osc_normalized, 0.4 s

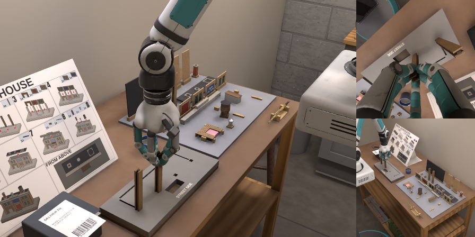R 442 285 125, -4 1 -100, 100 1 -4, 8, tips 0 -13 147, 12 -3 147, 6 9 146, -7 9 146, -13 -3 146. Base. Camera -16 952 690, 45 -74 -49, -84 -54 4

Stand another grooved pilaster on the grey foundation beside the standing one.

[-0.002, 0.003, 0.004, 0.000, 0.000, 0.000, 0.86, 0.000, -0.063, 0.028, 0.065, 0.001, 0.031, 0.018, 0.038, 0.015, -0.023, 0.027, 0.009, -0.056, 0.001, 0.027, 0.000, 0.000, 0.000]
